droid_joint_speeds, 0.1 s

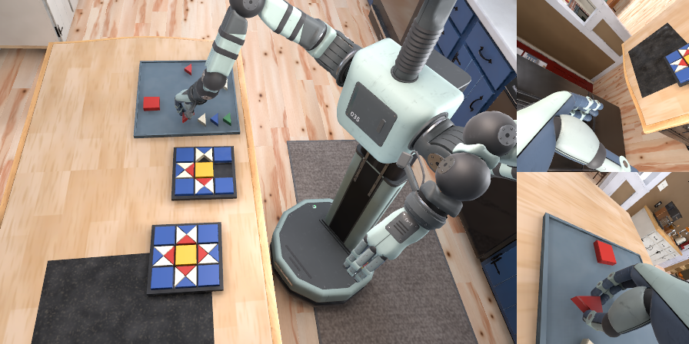R joints 131 30 1 109 46 10 43, 454 -473 58, 1 0 -100, 27 -96 0, 17, tips 13 23 104, 20 53 106, 5 53 105, -8 35 48. L joints 170 46 45 103 72 -25 -40, 473 279 415, 0 1 -100, -100 0 0, 81, tips 13 10 103, 18 -89 104, 3 -89 105, -11 -90 102. Torso joints 829. Base. Camera 820 349 1021, -38 -42 -82, -82 57 8

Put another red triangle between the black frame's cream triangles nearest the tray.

[-0.49, -0.68, 0.78, -0.51, 0.76, -1.20, 1.37, 0.97, 0.000, 0.000, 0.000, 0.000, 0.000, 0.000, 0.000, 0.000, 0.000, 0.000, 0.000, 0.000, 0.00, -0.01, 0.01, 0.01, 0.00, 0.00, 0.01, 0.00, 0.000, 0.000, 0.000, 0.000, 0.000, 0.000, 0.000, 0.000, 0.000, 0.000, 0.000, 0.000, 0.000, 0.000, 0.000, 0.00]
